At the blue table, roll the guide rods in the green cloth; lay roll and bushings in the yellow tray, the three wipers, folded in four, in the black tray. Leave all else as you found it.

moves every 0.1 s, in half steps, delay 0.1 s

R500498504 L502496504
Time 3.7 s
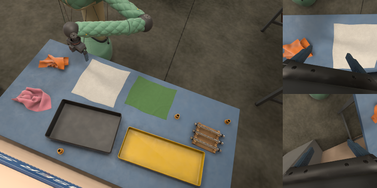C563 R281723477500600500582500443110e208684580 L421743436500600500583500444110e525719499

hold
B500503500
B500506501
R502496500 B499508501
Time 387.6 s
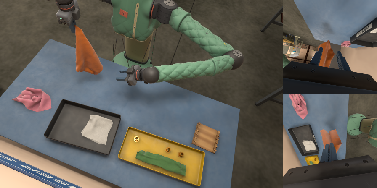C563 R434665412500600500522500598002e355619511 L486724390420553528467500406045e650696413

R496498486 L490492504500486500500
R494498480 L486490502500478500500
R492498474 L482488502500472500500
R492496470 L480486506500468500500e494464500
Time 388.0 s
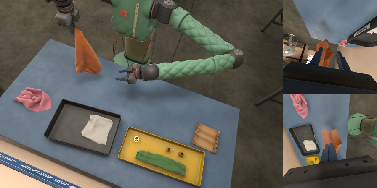C563 R433665408500600500522500598002e356620508 L485723390418553520477500403045e651694414

R492496470 L476486508500468500500e490450498
R492498470 L474486508498468500500e482446494
R492498472 L474488508498468500500
R492496472 L474488508500466500500
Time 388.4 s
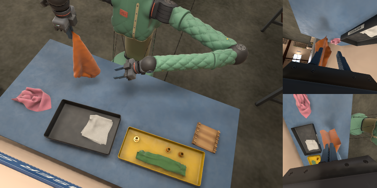C563 R432665401500600500522500598002e358620504 L480721391415553500500500400045e650684414

R494498476 L474488512500466500500
R494498478 L472488512500468500500
R494498478 L468488514500468500500e452484469
R492498476 L466488516500466500500
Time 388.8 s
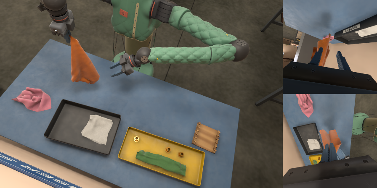C563 R431665395500600500522500598002e360621500 L474719393418553480524500403045e644676411

R492498478 L464488518500466500500
R494496480 L464488520500466500500
R496496482 L460488521500466500500
R494498484 L460490521500466500500
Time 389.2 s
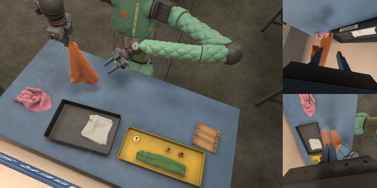C563 R430665389500600500522500598002e362622496 L467717395425553460547500412045e632674403

R494498484 L458490523500468500500e401476457
R496498486 L458490523498468500500e392470461
R498496490 L458492519498466500500e386472465
R498496494 L458496517500466500500e382476468
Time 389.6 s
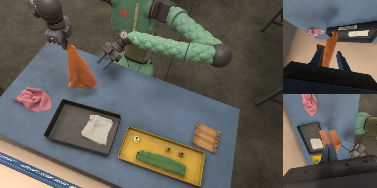C563 R429665385500600500522500598002e363622493 L458715399437553444567500425045e612668395

R496496496 L458496513500468500500e386478477
R498496496 L456496509500468500500e384480481
R500498496 L454498505500468500500e382484486
R500496496 L452496501498468500500
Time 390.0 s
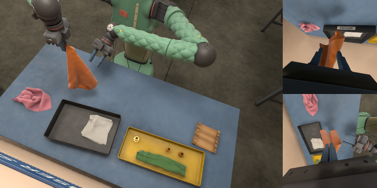C563 R429665383500600500522500598002e364622492 L449715402452553430583501444045e587662389

R500498498 L454496499498468500500
R500496498 L458496499500470500500
L462496500500476500500
R502496500 L468496498500480500500e432500503
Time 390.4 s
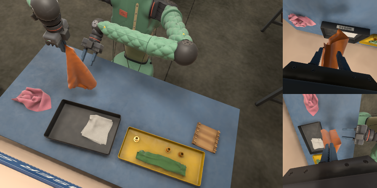C563 R428665382500600500522500598002e364622491 L439715401470553421594500465045e564659388

L476498498500482500500
L482498498500486500500
L488496498500492500500
L494496500500496500500
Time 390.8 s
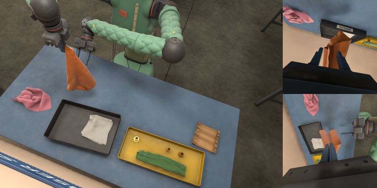C563 R428665382500600500522500598002e364622491 L432715400481553417597500478045e551658389

hold
hold
hold
hold
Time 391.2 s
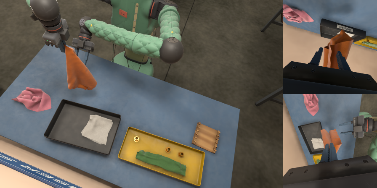C563 R428665382500600500522500598002e364622491 L431715400482553417598500479045e549658389

hold
hold
hold
hold
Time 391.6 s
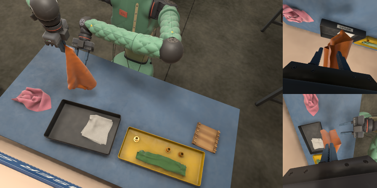C563 R428665382500600500522500598002e364622491 L431715400482553417598500479045e549658389

hold
R508496500 L506498500
R510496500
hold
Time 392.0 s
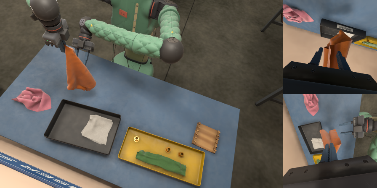C563 R428665382500600500522500598002e365622491 L431715400482553417598500479045e549658389

hold
L502496502
hold
hold
